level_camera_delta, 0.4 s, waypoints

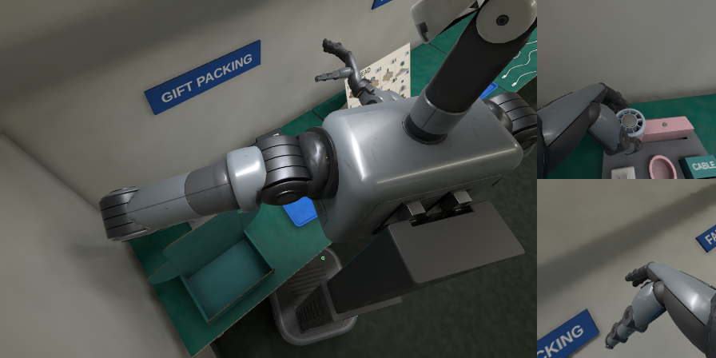R 188 596 781, -96 7 28, 22 -42 88, 96, tips 17 -13 122, 29 106 123, 6 107 125, -18 107 121. L -284 983 489, 44 83 35, 72 -9 -68, 50, tips 18 -9 124, 26 -75 125, 6 -75 124, -14 -43 56. Base. Camera 1838, 2 87 50, 100 -2 0

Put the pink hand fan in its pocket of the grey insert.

R501500500 L501510498506500504485t503471496i499513498m500514496r500501500 B500500500
